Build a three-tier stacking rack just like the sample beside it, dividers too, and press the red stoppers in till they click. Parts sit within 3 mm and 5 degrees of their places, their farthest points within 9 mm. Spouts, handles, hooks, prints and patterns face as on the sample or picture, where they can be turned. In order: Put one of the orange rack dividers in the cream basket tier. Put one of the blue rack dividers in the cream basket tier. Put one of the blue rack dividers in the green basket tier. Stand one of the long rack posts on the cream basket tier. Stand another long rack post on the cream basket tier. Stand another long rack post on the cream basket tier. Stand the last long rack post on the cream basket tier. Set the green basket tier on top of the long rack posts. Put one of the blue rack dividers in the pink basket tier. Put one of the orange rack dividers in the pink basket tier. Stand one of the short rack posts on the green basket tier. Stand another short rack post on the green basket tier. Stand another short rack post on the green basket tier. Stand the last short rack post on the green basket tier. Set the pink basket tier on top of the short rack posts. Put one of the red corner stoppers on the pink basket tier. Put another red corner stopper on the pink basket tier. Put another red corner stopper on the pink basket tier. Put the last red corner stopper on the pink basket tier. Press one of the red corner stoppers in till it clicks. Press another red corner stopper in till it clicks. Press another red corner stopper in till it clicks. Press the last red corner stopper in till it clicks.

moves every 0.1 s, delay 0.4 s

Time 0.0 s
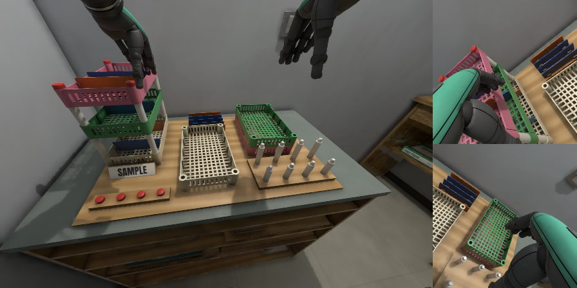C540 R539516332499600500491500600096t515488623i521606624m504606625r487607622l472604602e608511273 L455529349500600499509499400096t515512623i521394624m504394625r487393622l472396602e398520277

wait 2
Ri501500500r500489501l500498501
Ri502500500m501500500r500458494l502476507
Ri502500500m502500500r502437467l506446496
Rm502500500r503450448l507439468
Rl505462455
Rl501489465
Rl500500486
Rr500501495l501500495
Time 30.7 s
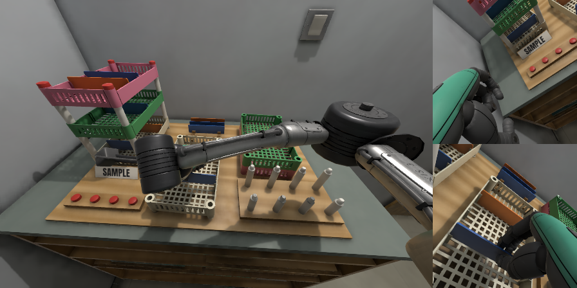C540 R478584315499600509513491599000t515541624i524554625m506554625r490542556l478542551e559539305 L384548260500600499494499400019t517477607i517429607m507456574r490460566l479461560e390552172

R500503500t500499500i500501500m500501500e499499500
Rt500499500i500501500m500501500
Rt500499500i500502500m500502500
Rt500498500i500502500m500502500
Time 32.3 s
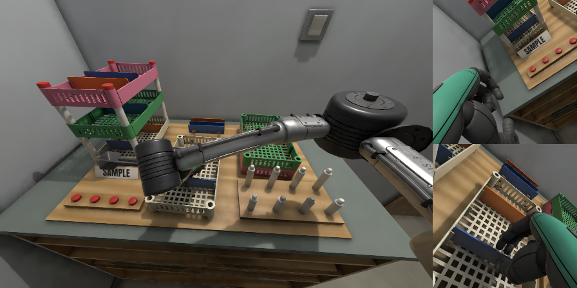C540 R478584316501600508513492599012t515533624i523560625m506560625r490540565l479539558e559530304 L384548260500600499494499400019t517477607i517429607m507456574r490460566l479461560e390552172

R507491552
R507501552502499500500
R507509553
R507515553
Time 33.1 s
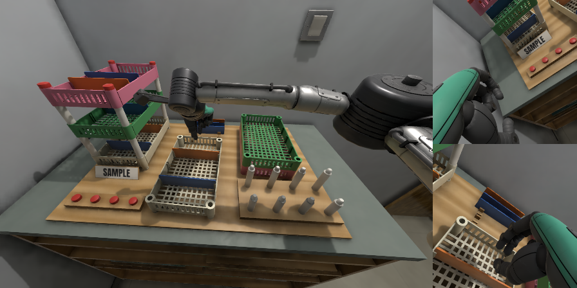C540 R484574355501600510511490599013t515533624i523561625m506561625r490540566l478539560e564529304 L384548260500600499494499400019t517477607i517429607m507456574r490460566l479461560e390552172

R506517549
R505514540e480507501
R503510528502500500500
R501505515
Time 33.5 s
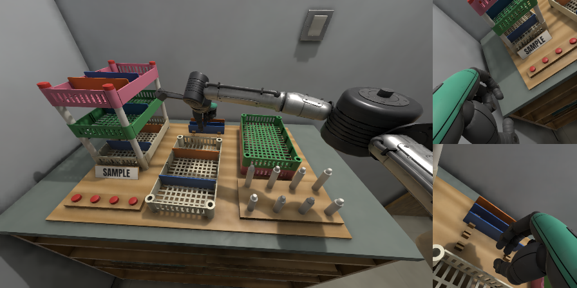C540 R487581378501599510510490599013t515533624i523561625m506561625r490540566l478539560e558535305 L384548260500600499494499400019t517477607i517429607m507456574r490460566l479461560e390552172

hold
hold
hold
R501506500500499500500
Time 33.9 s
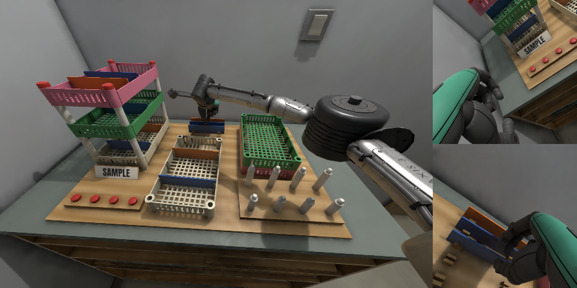C540 R489585390502599511510488599013t515533624i523561625m506561625r490540566l478539560e552537305 L384548260500600499494499400019t517477607i517429607m507456574r490460566l479461560e390552172

R500512500
R500516499
R500516499
R500516500
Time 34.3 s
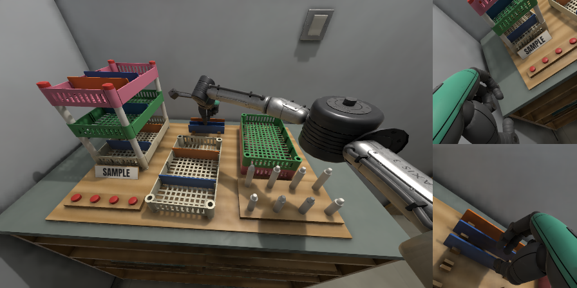C540 R489586391501599512510488599013t515533624i523561625m506561625r490540566l478539560e552537305 L384548260500600499494499400019t517477607i517429607m507456574r490460566l479461560e390552173

R500514500t500502500i500499500m500498500
R500509501t500504500i500496500m500496500
R501502502m500496500
Rt500504500i500496500m500496500
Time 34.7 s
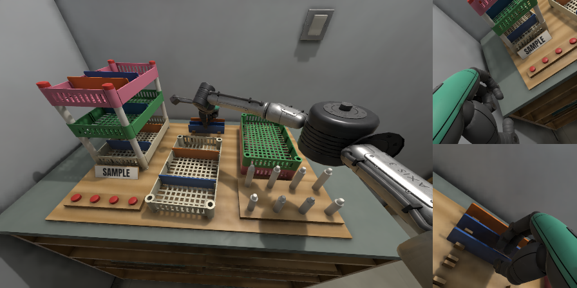C540 R489592391501599512509488599013t515533624i523561625m506561625r490540566l478539560e552540305 L384548260500600499494499400019t517477607i517429607m507456574r490460566l479461560e390552172

R500497500t500503500i500496500m500495500
R500489500t500503500i500496500
R501477499t500504500i500496500m500495500
R507463497t500499500i500496500m500501500e510480501
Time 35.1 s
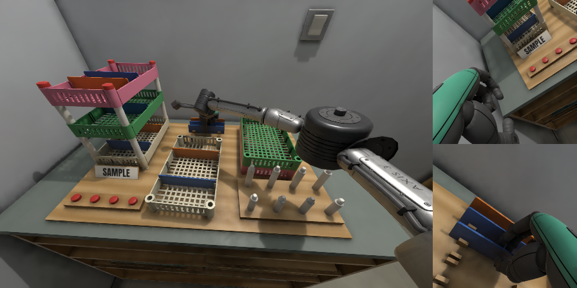C540 R489595391501599512509488599006t515536624i523558625m506557625r490540566l478539560e551541305 L384548260500600499494499400019t517477607i517429607m507456574r490460566l479461560e390552172

R516455492t500507498i499498499m500496498l501501499
R528456487499501500500t501515494i498495497m499494496r500500497l501501497
R538463482498501500500t502521492i498494497m499490495
R546472479497502500500t502519492i499492496r500500497l501500497
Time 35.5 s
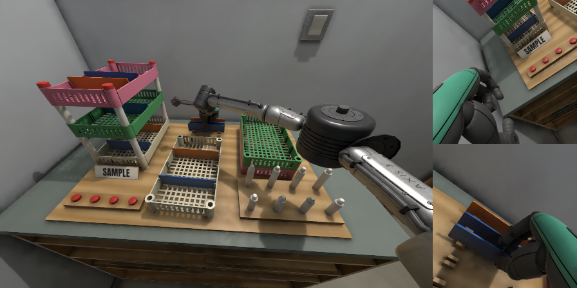C540 R489589391501599512509488599001t515538625i524554626m506553626r490540566l478539560e553538305 L384548260500600499494499400019t517477607i517429607m507456574r490460566l479461560e390551172

R550479477i499491496r500500497l501500498e550490488
R552488476497501500500l500500498e553493482
R553495475497501500500r500500497l500500498
R553500475497502500500
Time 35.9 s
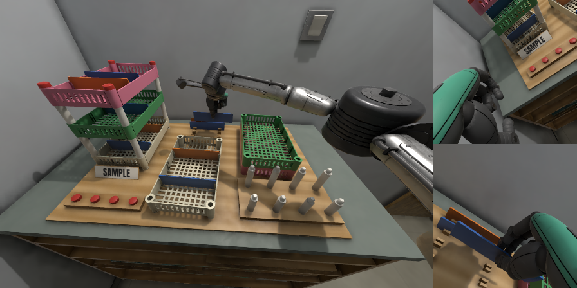C540 R501572386501599511510489599000t515540624i523554625m506553625r490540563l479540557e569531303 L384548260500600499494499400019t517477607i517429607m507456574r490460566l479461560e390552172

R553503475r500501497l500501498
R553503475498501500500
R551504476497501500500e540504468
R541505481r500501498l500501498e530503473
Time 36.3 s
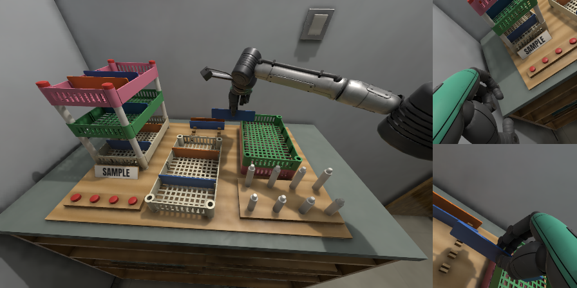C540 R522568376501600508512491599000t516540624i524553625m506553625r490540560l479540554e590529294 L384547260500600499494499400019t517477607i517429607m507456574r490460566l479461560e390551172

R528506487498501500500e520502480
R514504494
Rr500502499
R500501500
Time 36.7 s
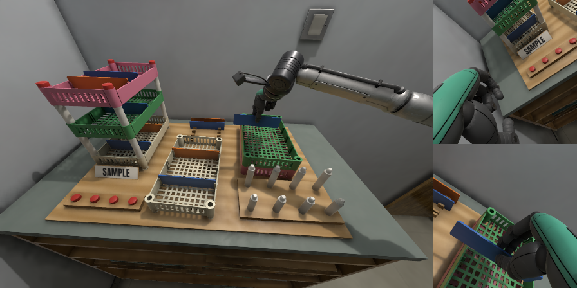C540 R542569366501600506514494599000t516540624i524553625m506553625r490541558l478541552e606531282 L384547260500600499494499400019t517477607i517429607m507456574r490460566l479461560e390551173

hold
hold
R501504499502497500500
R502508499503495500500
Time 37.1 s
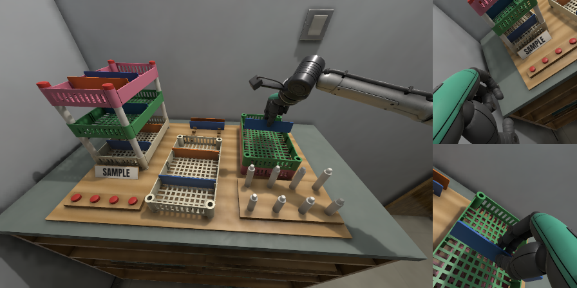C540 R548570364501600505515495599000t516540624i524553625m506553625r490543556l478541551e608532280 L384548260500600499494499400019t517477607i517429607m507456574r490460566l479461560e390552173

R502511499503495500500
R500510500
R500511500
R500511500
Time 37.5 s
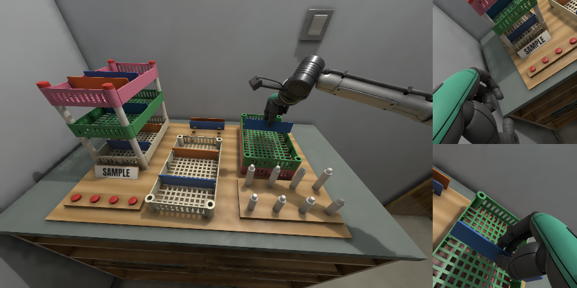C540 R548572363501600507511493599000t516540624i524553625m506553625r490543556l478541551e609532278 L384548260500600499494499400019t517477607i517429607m507456574r490460566l479461560e390552172

R500507500
hold
hold
hold
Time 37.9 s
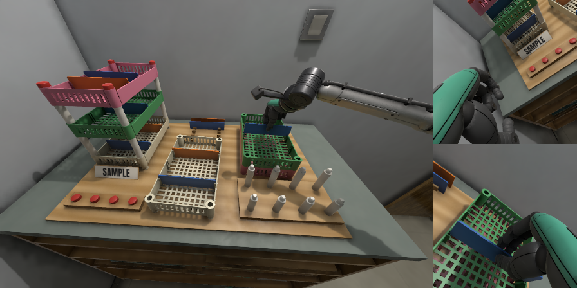C540 R548576363501600508509492599000t516540624i524553625m506553625r490543556l478541551e610534277 L384548260500600499494499400019t517477607i517429607m507456574r490460566l479461560e390552172

R500505499501500500500
R500510499
R500513499502499500500
R500512500t501513495i498493497m499493496
R501508500501500500500t500504499i499498499m500497499
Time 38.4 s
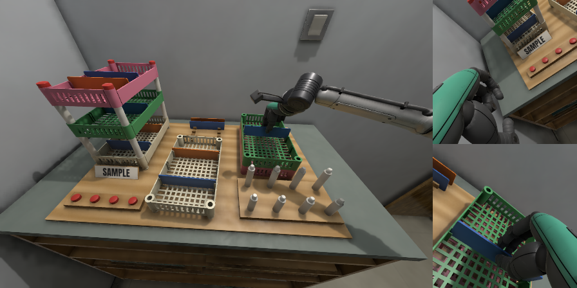C540 R548577363501600508509491599000t516540624i524553625m506553625r490543556l478541551e610535277 L384548260500600499494499400019t517477607i517429607m507456574r490460566l479461560e390552172

R500503500t500499500i500501500m500501500
Rt500499500i500501500
Rt500499500i500502500m500502500
Rt500498500i500502500m500502500
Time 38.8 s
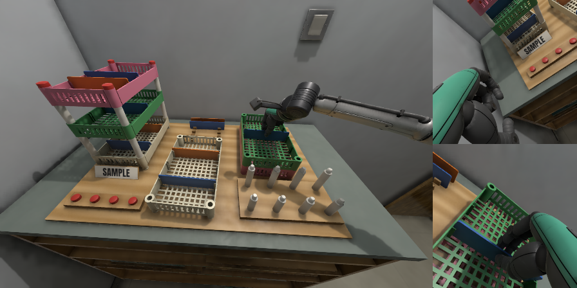C540 R548582363501599511508489599000t516540624i524553625m506553625r490543556l478541551e611536277 L384548260500600499494499400019t517477607i517429607m507456574r490460566l479461560e390552172

Rt500496500i500504500m500504500
Rm500505500r500499501l500500501
Ri500503500r500498504l500499504
Rt500498500m500503500r500499503l500499503
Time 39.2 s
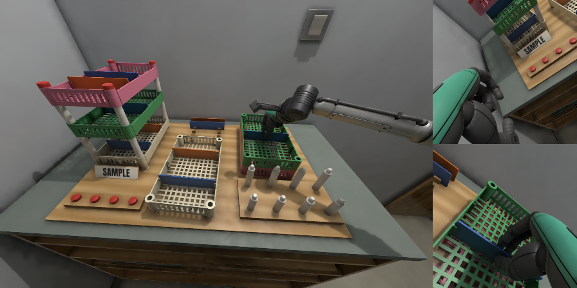C540 R548583363501599511509489599003t515538624i524556625m506555625r490543556l478541551e611536277 L384548260500600499494499400019t517477607i517429607m507456574r490460566l479461560e390552172

R500498500t500497500i500503500m500503500r500499506l501498505
R500490500500496500500t500492500i500508501m500508500l500500503
R500479499500492500500t500492500i500508501l500500503
R499470497500487500500r500500502l500500502
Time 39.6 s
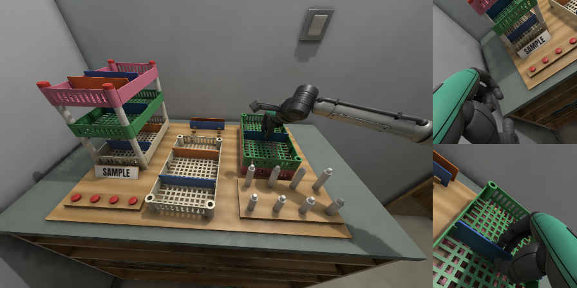C540 R548583363501599511509489599012t515534624i524560625m506561625r490542559l478540554e611536277 L384548260500600499494499400019t517477607i517429607m507456574r490460566l479461560e390552172

R498466493500483500500i500502500r500500502
R494472487500481500500l501500501e508490488
R491483480500480499500r500500502l501500501
R487494474500480499500r500499501
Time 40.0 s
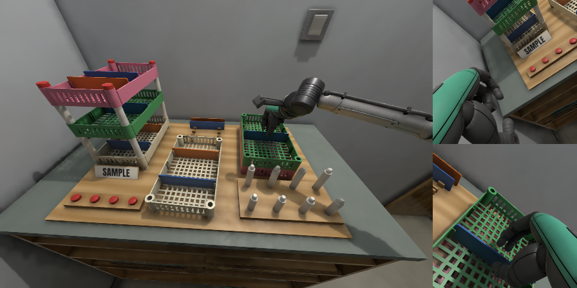C540 R548576363500599511499489599027t515526624i524568626m506568625r490541563l478540558e612535275 L384548260500600499494499400019t517477607i517429607m507456574r490460566l479461560e390551172

R486500471499480500500
R485502470499480500500l500499501
R485503470499480500500
R485503470499480500500
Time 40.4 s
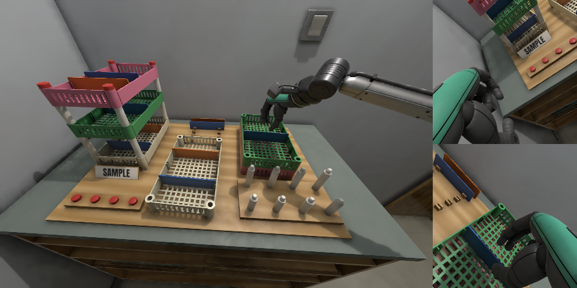C540 R544568356498599511471489595028t515525624i524568626m506568625r490541566l479540559e615533270 L384548260500600499494499400019t517477607i517429607m507456574r490460566l479461560e390552173

R486502470499480500500
R485502470499480500500
R485503470499481500500
R485503470499481500500
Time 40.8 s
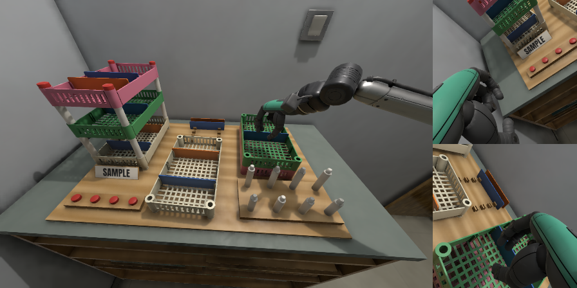C540 R537569342495600508443490582028t515525624i524568626m506568625r490540566l479539560e618534265 L384548260500600499494499400019t517477607i517429607m507456574r490460566l479461560e390552172

R485503470500480500500
R485503470499480500500
R486503472499481500500
R489502477499485500500
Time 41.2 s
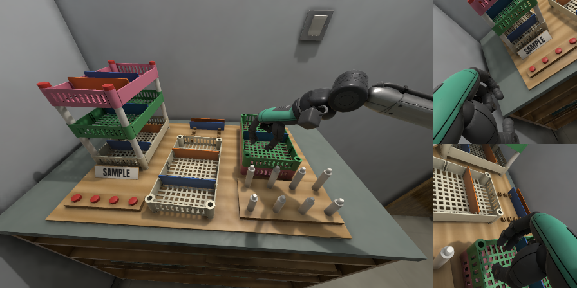C540 R532570331494600506425491566028t515525624i524568626m506568625r490540566l479539560e620535262 L384548260500600499494499400019t517477607i517429607m507456574r490460566l479461560e390552172

R492501483499489500500
R495500491499494500500
R498500497
hold
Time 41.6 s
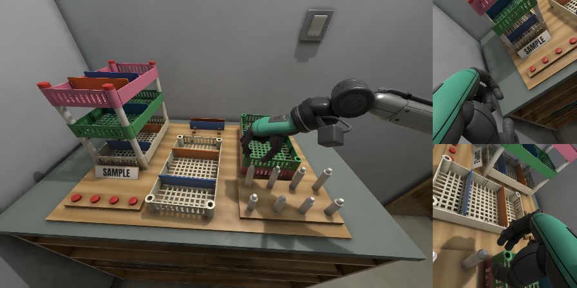C540 R526571319493600504410492543028t515525624i524568626m506568625r490540566l479539560e620535261 L384548260500600499494499400019t517477607i517429607m507456574r490460566l479461560e390552172

hold
hold
R500508501
R499517501
R499525501
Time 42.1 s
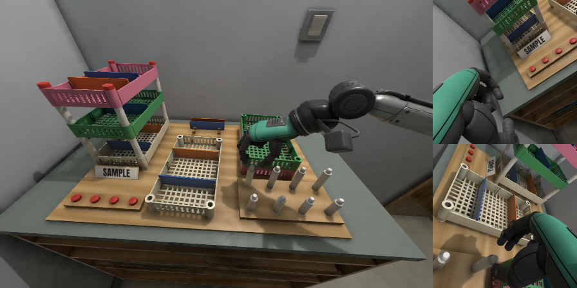C540 R525571318492600503409492540028t515525624i524568626m506568625r490540566l479539560e620535261 L384548260500600499494499400019t517477607i517429607m507456574r490460566l479461560e390552172

R500527500
R500526500
R500522500501500500500
R500513500
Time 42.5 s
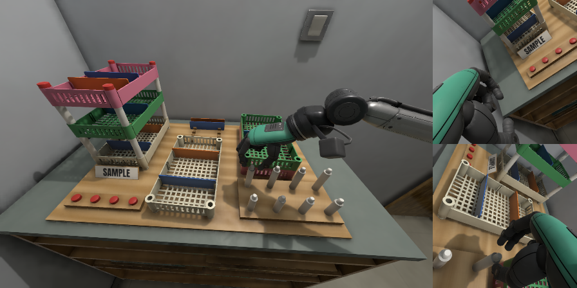C540 R524577318493600503409492540028t515525624i524568626m506568625r490540566l479539560e620537261 L384548260500600499494499400019t517477607i517429607m507456574r490460566l479461560e390552172

hold
R500500500
Rt500502500i500497500m500497500
Rt500508500i500491500m500491500
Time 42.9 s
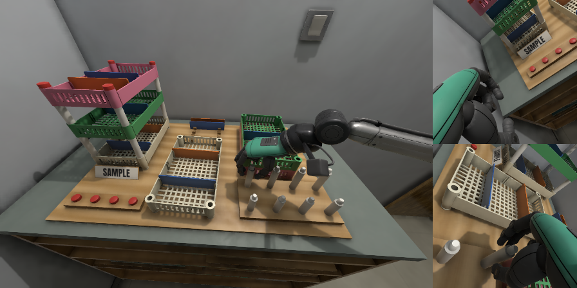C540 R525586318493600503409492540028t515525624i524568626m506568625r490540566l479539560e620539261 L384548260500600499494499400019t517477607i517429607m507456574r490460566l479461560e390552172

Rt500511500i500494500m500492500
Rt500506501i500494500
Rt500501500i500496500m500496500
Rt501508497i499493498m500495498r500500499l500501499
Rt502519492i498490496m499491495r500500497l501500497
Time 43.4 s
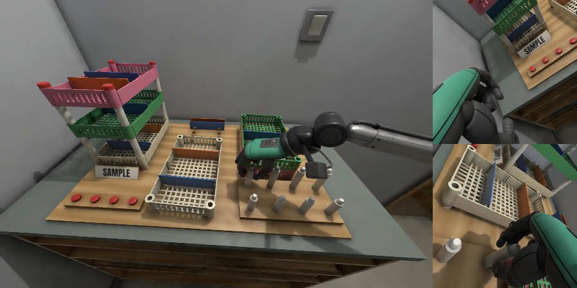C540 R524586318493600504409492540015t515532624i524562626m506561626r490540566l479539560e620539261 L384548260500600499494499400019t517477607i517429607m507456574r490460566l479461560e390552172

Rt503528488i497487494m499488493l501500497
R500498500t503526489r500500497l501500497
R499490500t503525489i497485494m500489495r500500497l501500497
R497481502t503525490r500500497e499492504
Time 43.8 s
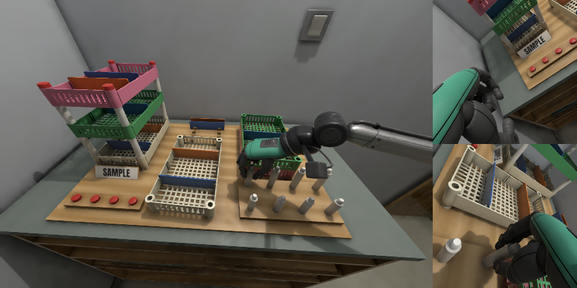C540 R524586318493600504409492540011t515533624i524559625m506558625r490540565l479539559e620539261 L384548260500600499494499400019t517477607i517429607m507456574r490460566l479461560e390552172

R486474511r500500497l500500498
R474471521
R465471527r499501497l500501498
R463474529
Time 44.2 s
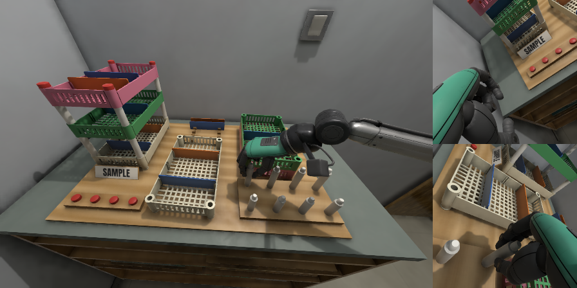C540 R524582318493600504409492540009t515535623i524560625m506558624r491540561l480539555e620537261 L384547260500600499494499400019t517477607i517429607m507456574r490460566l479461560e390552173

R461478530
R460483530r500501499l500501499
R458489532
R458494533
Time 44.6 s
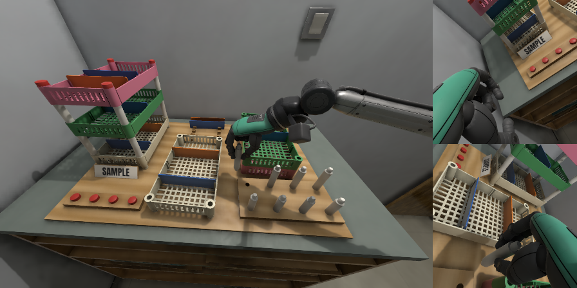C541 R512571328493600503409492540009t515535623i524560625m506558625r490540558l479540553e611533276 L384547260500600499494499400019t517477607i517429607m507456574r490460566l479461560e390551172

R458499533r500502499l500501499e457496528
R458500533e456496524
R457501534501500501500e452498522
R457501534e450500519
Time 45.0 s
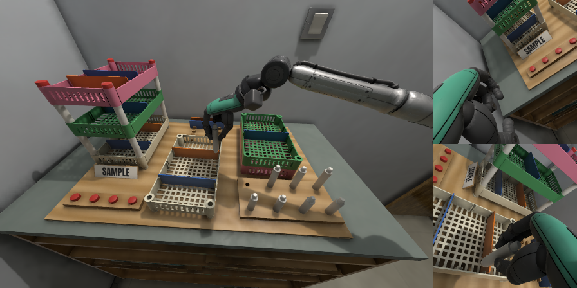C540 R493566342493600503408492540009t515535623i524560625m506558625r490541557l478541552e595530291 L384547260500600499494499400019t517477607i517429607m507456574r490460566l479461560e390551172

R458502533
R461502532
R471505524
R482507515
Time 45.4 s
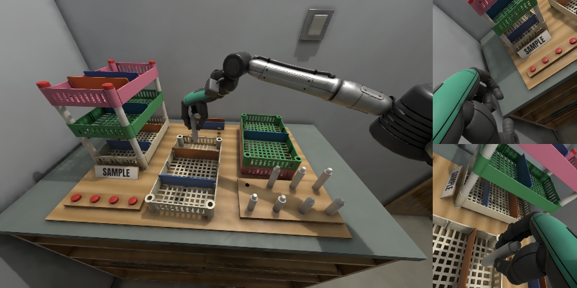C540 R475566356493600503408492539009t515535623i524560625m506558625r490543556l478542551e575530301 L384547260500600499494499400019t517477607i517429607m507456574r490460566l479461560e390551172

R493506508
hold
hold
hold
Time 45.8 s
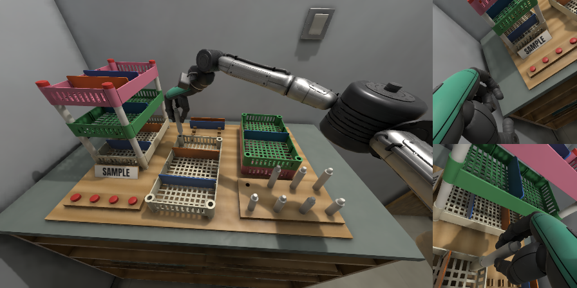C540 R465568364493600502408492539009t515535623i524560625m506558625r490543556l478542551e559531304 L384547260500600499494499400019t517477607i517429607m507456574r490460566l479461560e390551172

hold
R500503499501500502500
R501506499502500503500
R502509499
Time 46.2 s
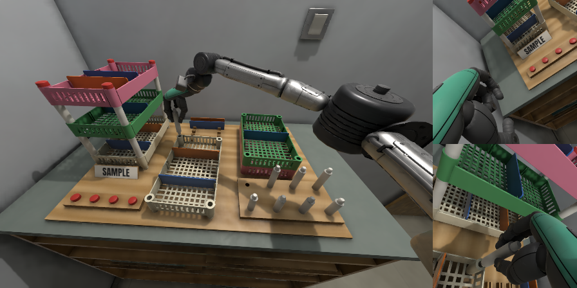C540 R465568365492600503409492539009t515535623i524560625m506558625r490543556l478542551e557531304 L384547260500600499494499400019t517477607i517429607m507456574r490460566l479461560e390551172

R501511499
R500512500
R500512500
R500515500
R500516500
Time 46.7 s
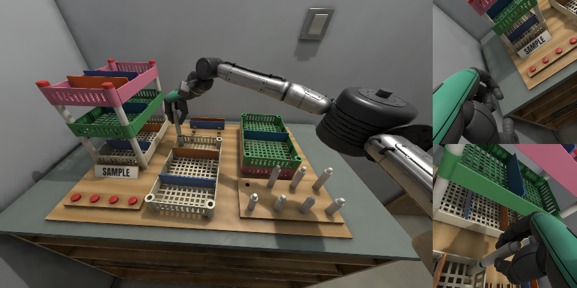C540 R465571364490599505409488539009t515535623i524560625m506558625r490543556l478542551e560534304 L384547260500600499494499400019t517477607i517429607m507456574r490460566l479461560e390551172

R500515500
hold
hold
R501505500t501513496i498492497m500494498e500498500
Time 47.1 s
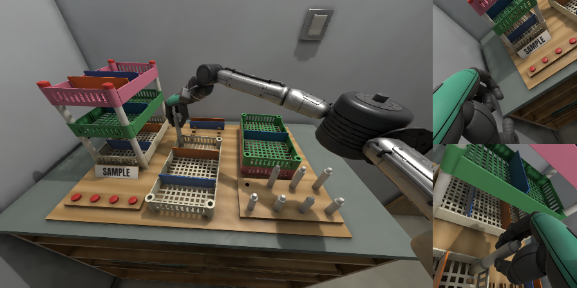C540 R464574365489599506409488539009t515535623i524560625m506558624r490543556l478542551e560536305 L384547260500600499494499400019t517477607i517429607m507456574r490460566l479461560e390552173

R501501500t501500500i500499500m500499500e500496500
R500501501t500499500i500501500m500501500
R500501500t500499500i500501500m500502500
Rt500499500i500502500m500503500
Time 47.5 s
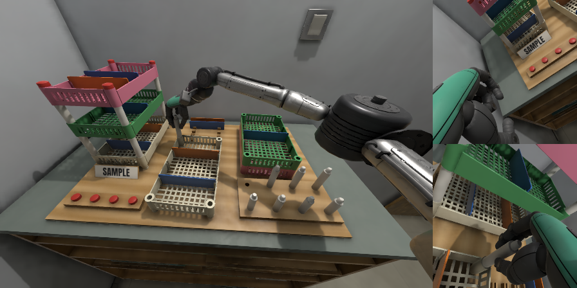C540 R465574365489599506409488539010t515535623i524560625m506558625r490543556l478542551e560535305 L384547260500600499494499400019t517477607i517429607m507456574r490460566l479461560e390552173

Rt500498500i500502500m500503500
Rt500497500i500503500m500503500
Rm500503500
Rr500499501l500499501
Rt500498500i499502500m500503500r500497503
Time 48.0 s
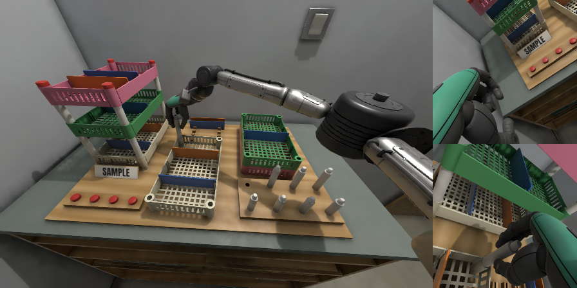C540 R465574364490599505409488539015t515532624i525563626m506561625r490543556l478542551e560534304 L384547260500600499494499400019t517477607i517429607m507456574r490460566l479461560e390551172

R500498500t500495500i499504499m500505500r500498506l501498505
R500495500t500496501i499502500m500503501r500499504l501499504
R500486500i500501500m500502500r500500503l501498504
R501477500r500500502l501499503
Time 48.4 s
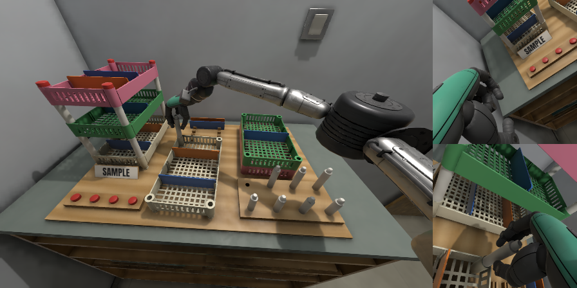C540 R465575364490599505409488539021t515530624i524566626m506565625r490541557l478541552e560535304 L384547260500600499494499400019t517477607i517429607m507456574r490460566l479461560e390551172

R503463498r500500502
R507455495r500500502l500500502e505478497
R519458488r500500502
R532470480r500500502l500500501
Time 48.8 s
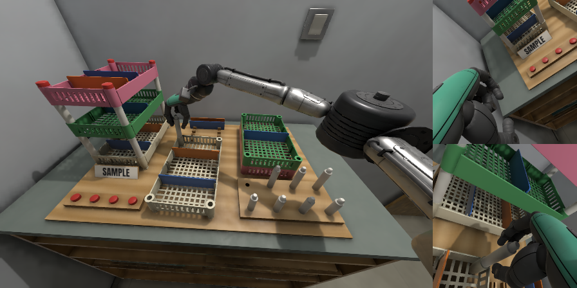C540 R465571364490599505409488539027t515525625i524568625m506568625r490540562l479539556e560533304 L384547260500600499494499400019t517477607i517429607m507456574r490460566l479461560e390551172

R543486474499500499500l500500501
R547497472
R548503471e552503481
R547504471e549503478
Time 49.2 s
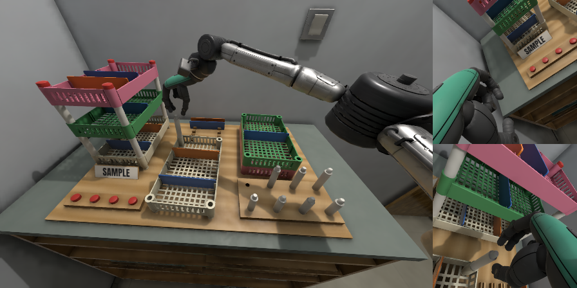C540 R472554360490599506409488539028t515525625i524568625m506568625r490540565l479539559e567526303 L384548260500600499494499400019t517477607i517429607m507456574r490460566l479461560e390551173

R547504470r500500501e548505474
R548505470498500499500e544507472
R548506471e543508468
R547506471e540508465
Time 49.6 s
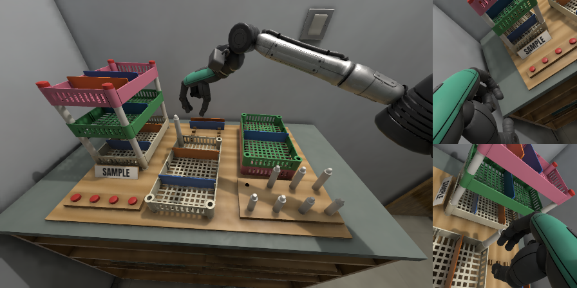C540 R490554349490599506409489540028t515525625i524568625m506568625r490540565l479539559e588526295 L384548260500600499494499400019t517477607i517429607m507456574r490460566l479461560e390552172

R547511471e537509462
R546513471499500499500
R545518472
R543522473
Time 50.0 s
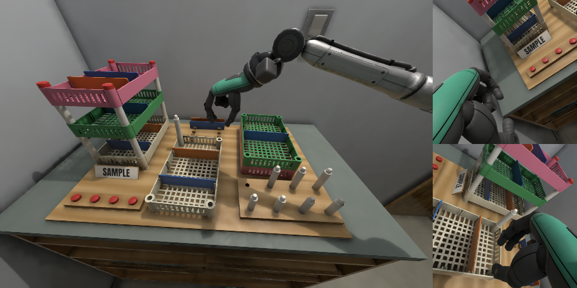C540 R507555338491599505409489540028t515525625i524568625m506568625r490540566l479539559e605529282 L384547260500600499494499400019t517477607i517429607m507456574r490460566l479461560e390552172

R542525474499499499500
R540525476
R532521480498500499500
R523515486
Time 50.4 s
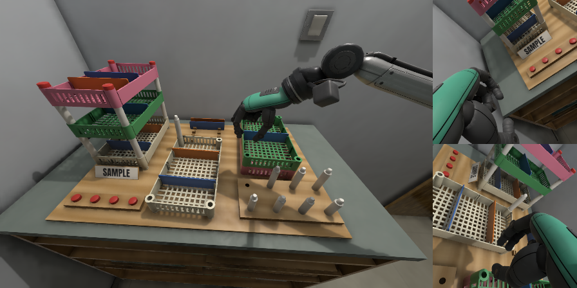C540 R527562326491599505409490540028t515525625i524568625m506568625r490540566l479539559e619534264 L384548260500600499494499400019t517477607i517429607m507456574r490460566l479461560e390552173

R512508493
R504503497
hold
hold
